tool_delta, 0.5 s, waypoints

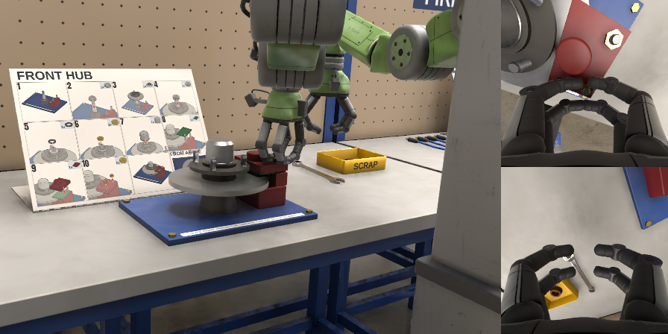R 186 226 1287, 1 100 0, -100 1 -5, 26, tips 19 -21 131, 18 21 130, -18 21 130, -18 -21 130. L 74 262 1110, -1 100 0, 55 0 84, 5, tips 20 11 130, 18 -10 130, -18 -6 129, -18 4 130. Base. Camera 364, 1 24 97, 100 -5 0

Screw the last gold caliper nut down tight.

R501499499500500500499t500500500i500500500m500501500r500500500 L495501499500500500505t500504500i500499500m500496501r500504501 B500500500
